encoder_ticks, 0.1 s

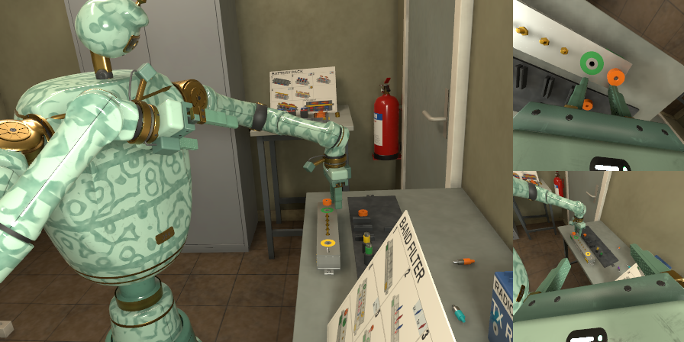R joints 63 46 -34 134 -108 69 -42, 378 -49 1277, 24 90 -36, 90 -8 42, 110. L joints 11 69 -16 98 100 -103 84, 375 494 909, 0 1 -100, -62 78 1, 38. Torso joints 391. Camera 879 -628 1469, -54 77 -34, 83 54 -10
2770,2574,1661,3574,823,2833,1574,110,2175,2831,1870,3164,3180,878,3001,38,391

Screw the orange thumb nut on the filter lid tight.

2769,2576,1664,3579,824,2833,1577,110,2167,2834,1861,3205,3175,884,3041,37,391
